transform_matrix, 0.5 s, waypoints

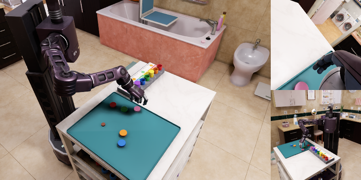R 514 -256 71, 0 0 -100, 98 -20 0, 57, tips 12 4 105, 20 74 106, 6 74 106, -8 34 55, -18 33 50. Base. Camera 559 -996 823, -6 74 -67, 100 9 1
matrix: 0.195 0.981 0.004 0.514 0.981 -0.195 -0.002 -0.256 -0.001 0.004 -1.000 0.071; gripper: 0.057; thumb: 0.012 0.004 0.105; index: 0.020 0.074 0.106; middle: 0.006 0.074 0.106; ring: -0.008 0.034 0.055; little: -0.018 0.033 0.050
base: 0.000 0.000 0.000

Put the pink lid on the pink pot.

matrix: 0.200 0.980 0.004 0.515 0.980 -0.200 0.001 -0.261 0.001 0.003 -1.000 0.048; gripper: 0.058
